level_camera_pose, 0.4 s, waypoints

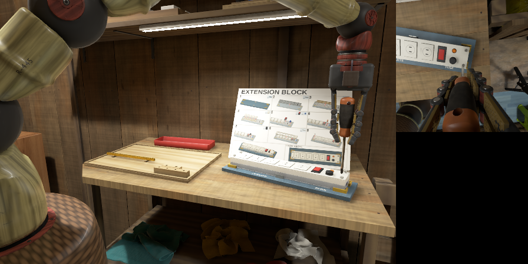R 373 164 672, 0 100 0, 89 0 -45, 26. Base. Camera 1130, 0 21 98, 100 2 0
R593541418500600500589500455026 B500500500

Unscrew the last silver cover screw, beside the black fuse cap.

R592541418500600500552500414000
